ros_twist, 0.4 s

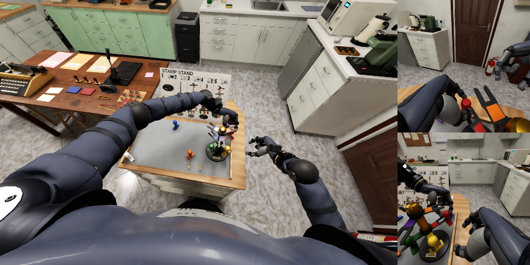R 411 -180 185, 18 57 -80, 96 -29 1, 26, tips 15 19 124, 15 76 126, 6 44 74, -10 40 66, -21 40 59. L 520 -110 147, -54 -31 -78, -50 86 1, 13, tips 15 -26 125, 15 -62 126, 7 -45 64, -10 -42 58, -21 -41 53. Base. Head 8 57. Camera 119 9 716, 54 8 -84, 14 -99 0

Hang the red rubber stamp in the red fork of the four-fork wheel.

right_twist: {linear: {x: 0.000, y: 0.000, z: 0.000}, angular: {x: 0.00, y: 0.00, z: 0.00}}
right_gripper: {position: 0.026}
right_thumb: {thumb_x: 0.000, thumb_y: 0.000, thumb_z: 0.000}
right_index: {index_x: 0.000, index_y: 0.000, index_z: 0.000}
right_middle: {middle_x: 0.000, middle_y: 0.000, middle_z: 0.000}
right_ring: {ring_x: 0.000, ring_y: 0.000, ring_z: 0.000}
right_little: {little_x: 0.000, little_y: 0.000, little_z: 0.000}
left_twist: {linear: {x: -0.042, y: 0.041, z: -0.001}, angular: {x: 0.00, y: 0.00, z: 0.00}}
left_gripper: {position: 0.000}
left_thumb: {thumb_x: 0.000, thumb_y: 0.000, thumb_z: 0.000}
left_index: {index_x: 0.000, index_y: 0.000, index_z: 0.000}
left_middle: {middle_x: 0.000, middle_y: 0.000, middle_z: 0.000}
left_ring: {ring_x: 0.000, ring_y: 0.000, ring_z: 0.000}
left_little: {little_x: 0.000, little_y: 0.000, little_z: 0.000}
cmd_vel: {linear: {x: 0.000, y: 0.000}, angular: {z: 0.000}}
head: {pan: 0.00, tilt: 0.00}
